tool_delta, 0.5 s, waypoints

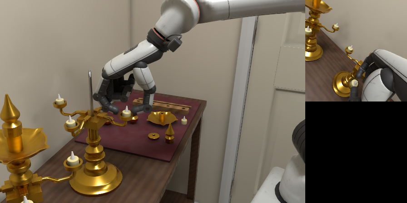R -61 380 749, 1 100 -4, -100 1 8, 14, tips 24 41 155, 24 92 157, 9 62 104, -15 58 93, -31 56 85. Base. Camera 1345, 1 42 91, 100 -2 0

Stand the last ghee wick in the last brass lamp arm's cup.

R503494469500500501502t500498500i500501500m500500501r500500500l500500500 B500500500
